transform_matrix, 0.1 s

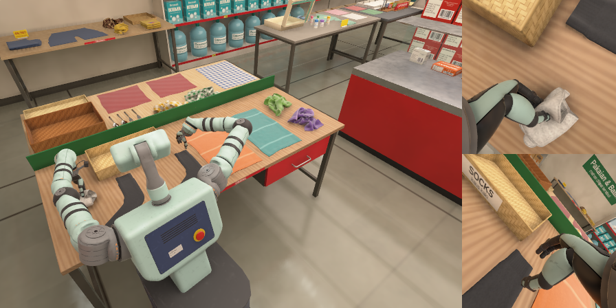R 602 -371 847, 0 0 -100, 100 0 0, 50, tips 13 8 105, 17 71 105, 4 71 106. L 642 185 787, -73 18 -65, -64 15 76, 4, tips 12 -28 105, 18 -43 105, 4 -46 104. Base. Camera -524 226 1814, 59 -50 -64, -65 -76 0
right matrix: 0.000 1.000 -0.002 0.602 1.000 0.000 0.000 -0.371 0.000 -0.002 -1.000 0.847; gripper: 0.050; thumb: 0.013 0.008 0.105; index: 0.017 0.071 0.105; middle: 0.004 0.071 0.106
left matrix: -0.238 -0.636 -0.734 0.642 -0.971 0.154 0.181 0.185 -0.002 0.756 -0.654 0.787; gripper: 0.004; thumb: 0.012 -0.028 0.105; index: 0.018 -0.043 0.105; middle: 0.004 -0.046 0.104
base: 0.000 0.000 0.000

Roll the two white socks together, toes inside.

right index: 0.017 0.070 0.105
left matrix: -0.238 -0.641 -0.730 0.642 -0.971 0.154 0.181 0.184 -0.004 0.752 -0.659 0.784; gripper: 0.000; thumb: 0.017 -0.062 0.088; index: 0.015 -0.022 0.094; middle: 0.003 -0.038 0.100
